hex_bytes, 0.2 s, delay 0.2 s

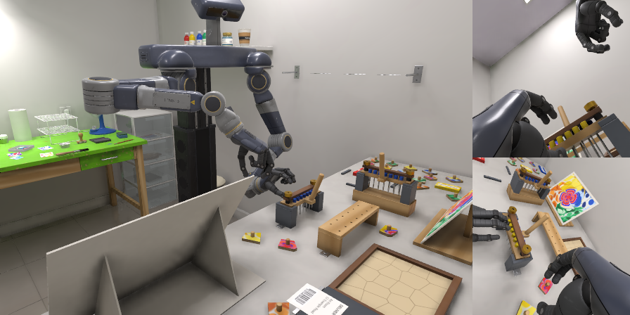R 52 313 858, 0 100 0, 100 0 -10, 36, tips 15 21 124, 24 72 125, 6 72 125, -10 40 66, -21 39 60. L 182 421 997, 64 19 -75, -13 98 14, 45, tips 15 -17 124, 24 -77 125, 6 -76 125, -10 -40 66, -22 -39 59. Base. Camera 509, 0 29 96, 100 1 0

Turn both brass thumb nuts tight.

8008008008008008009FF8008008008008008008008008008008008008008008007EA75E7B0800800800885800800800800800800800800800800800800800800800800800800
